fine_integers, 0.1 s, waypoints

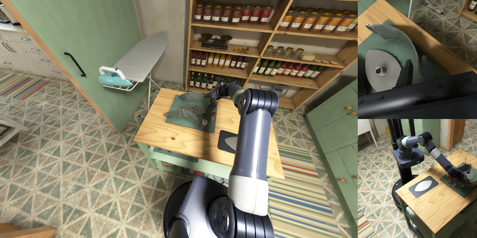R 693 337 896, 20 67 -72, 96 -28 1, 22. Base. Camera 6 191 1524, 51 29 -81, 49 -87 0
69320,33727,89611,-20442,-15419,-8344,2186,0,0,0

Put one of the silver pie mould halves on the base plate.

69930,36013,87123,-20372,-15421,-8430,2186,32,-18,3
